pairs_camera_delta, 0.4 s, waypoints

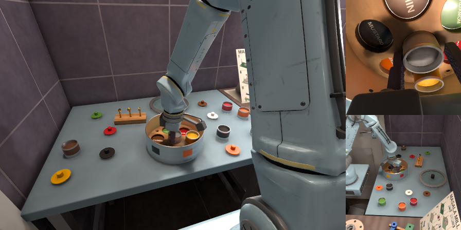R 2 84 551, -1 85 53, 21 -52 83, 54. Camera 402, 0 -85 -53

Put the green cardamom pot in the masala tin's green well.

position x=+2 y=-26 z=-18 rotation rx=+0.0 ry=+1.1 rz=+0.7
